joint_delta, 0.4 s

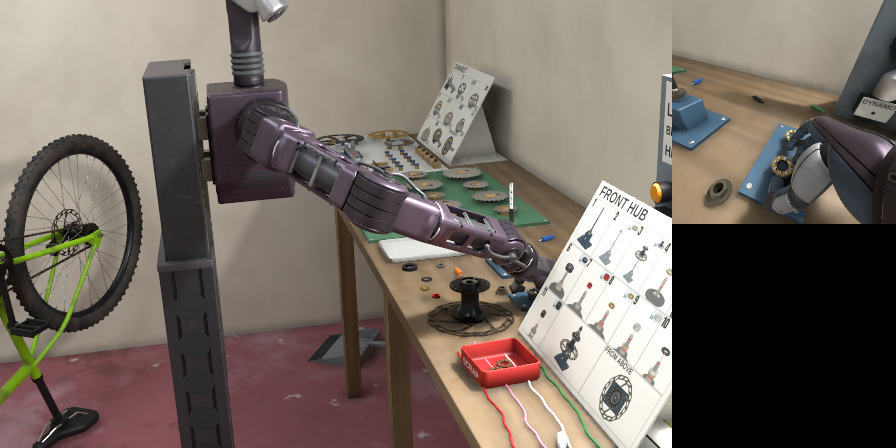R joints 65 64 -91 82 111 -22 9, 545 -268 23, 0 53 -85, 100 0 0, 23, tips 14 15 90, 14 64 91, 5 36 62, -8 34 55, -18 33 49. Torso joints 659. Base. Camera -22 -1746 673, 12 94 -30, 99 -15 -6

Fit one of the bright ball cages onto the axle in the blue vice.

R492495505493505502491491t500505500i500492500m500500500l500499501 B500500500
